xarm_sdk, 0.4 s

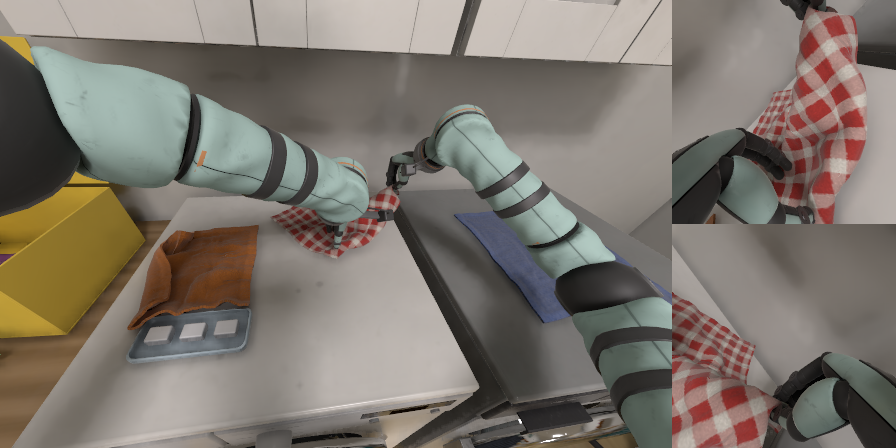R 688 -222 206, 15 3 -99, 97 18 15, 0, tips 11 38 102, 18 45 105, 4 45 104. L 613 -74 134, 0 0 -100, -100 -3 0, 40, tips 13 -13 104, 18 -65 105, 4 -65 105. Base. Head -8 22. Camera 246 -14 473, 76 -13 -63, -13 -99 4
right.set_servo_cartesian([688.4, -222.3, 206.1, 171.2, -0.4, 100.6])
right.set_gripper_position(0)
right.move_thumb(11.2, 38.2, 101.7)
right.move_index(18.2, 44.8, 104.8)
right.move_middle(4.3, 44.9, 103.8)
left.set_servo_cartesian([613.4, -73.8, 133.6, 179.9, -0.2, -88.2])
left.set_gripper_position(419)
left.move_thumb(12.8, -12.9, 104.0)
left.move_index(17.8, -65.5, 105.3)
left.move_middle(3.9, -65.1, 105.1)
base.move(0.0, 0.0, 0.0)
head.move(-7.9, 22.1)

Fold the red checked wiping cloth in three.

right.set_servo_cartesian([688.2, -222.5, 206.3, 171.2, -0.4, 100.7])
right.move_thumb(17.1, 63.2, 86.6)
right.move_index(15.9, 25.2, 93.7)
right.move_middle(4.3, 36.4, 99.5)
left.set_servo_cartesian([613.8, -73.8, 126.9, 180.0, -0.2, -88.2])
left.set_gripper_position(426)
left.move_thumb(12.9, -12.5, 104.0)
left.move_index(17.7, -66.0, 105.3)
left.move_middle(3.9, -65.2, 105.0)
